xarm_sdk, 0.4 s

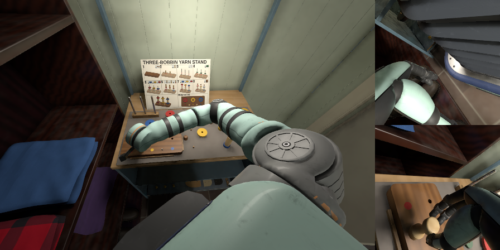R 448 -53 911, 0 0 -100, 100 3 0, 20, tips 5 23 104, 19 56 105, 3 55 105. L 39 247 466, -25 13 -96, -85 44 28, 81, tips 13 10 103, 18 -89 104, 3 -90 105. Base. Head -36 48. Camera 86 -46 1436, 50 -39 -77, -58 -81 4
right.set_servo_cartesian([447.9, -52.6, 911.4, 179.9, -0.2, 91.7])
right.set_gripper_position(210)
right.move_thumb(4.8, 23.0, 103.5)
right.move_index(18.9, 56.0, 104.8)
right.move_middle(2.8, 54.9, 105.1)
left.set_servo_cartesian([39.4, 246.8, 466.3, 163.5, -0.1, -117.5])
left.set_gripper_position(850)
left.move_thumb(12.7, 10.4, 103.3)
left.move_index(17.8, -89.0, 104.3)
left.move_middle(3.4, -89.5, 105.2)
base.move(0.0, 0.0, 0.0)
head.move(-35.6, 47.9)

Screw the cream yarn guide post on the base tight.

right.set_servo_cartesian([447.4, -57.0, 921.9, 180.0, -0.2, 91.5])
right.set_gripper_position(471)
right.move_thumb(11.3, 10.7, 104.1)
right.move_index(17.9, 68.0, 104.8)
right.move_middle(2.8, 67.4, 105.1)
left.set_servo_cartesian([39.5, 246.9, 466.4, 163.5, -0.1, -117.5])
left.move_thumb(12.7, 10.3, 103.3)
